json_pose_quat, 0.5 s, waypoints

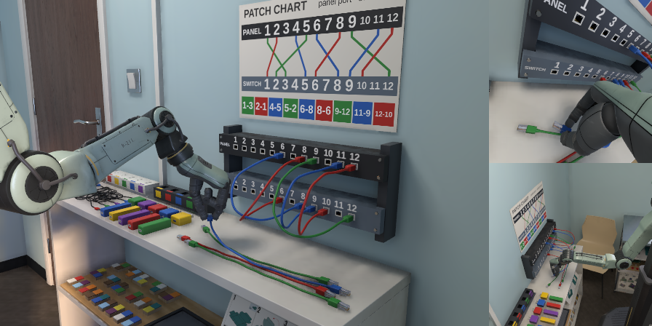R 162 604 72, -9 8 -99, 85 52 -3, 1, tips 19 42 148, 21 70 150, 8 54 77, -14 52 68. Base. Camera 698 -254 411, -45 87 -20, 89 45 0
{"arm": {"position": [0.162, 0.604, 0.072], "rotation": [0.058, -0.490, -0.869, -0.016], "gripper": 0.001, "thumb": [0.019, 0.042, 0.148], "index": [0.021, 0.070, 0.150], "middle": [0.008, 0.054, 0.077], "ring": [-0.014, 0.052, 0.068]}, "base": [0.000, 0.000, 0.000]}

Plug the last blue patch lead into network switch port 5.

{"arm": {"position": [0.201, 0.602, 0.107], "rotation": [0.045, -0.707, -0.704, -0.040], "gripper": 0.000, "thumb": [0.021, 0.053, 0.145], "index": [0.023, 0.059, 0.146], "middle": [0.008, 0.054, 0.076], "ring": [-0.014, 0.051, 0.067]}}
